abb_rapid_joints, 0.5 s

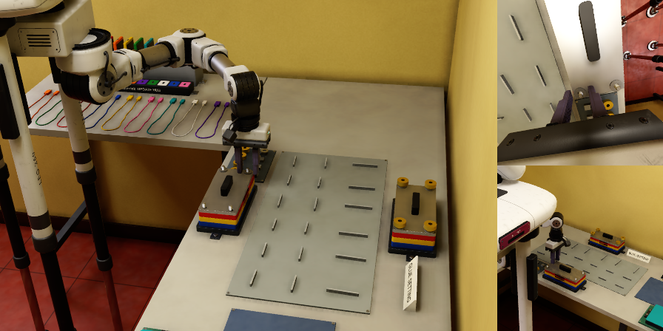R joints -66 85 90 129 94 93 33, 613 6 69, 0 -1 -100, -99 11 0, 30. Torso joints 631. Base. Camera 827 -1415 929, -13 85 -51, 99 12 -4
MoveAbsJ [-65.9,84.8,90.0,129.1,93.8,92.7,33.1], vmax, fine, tool0;
g_MoveTo 30.0;
Set_torso [630.5];
Set_base [0.0,0.0,0.0];

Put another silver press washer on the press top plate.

MoveAbsJ [-68.2,87.6,84.4,128.5,88.2,95.4,35.9], vmax, fine, tool0;
g_MoveTo 31.7;
Set_base [-0.1,0.0,0.0];
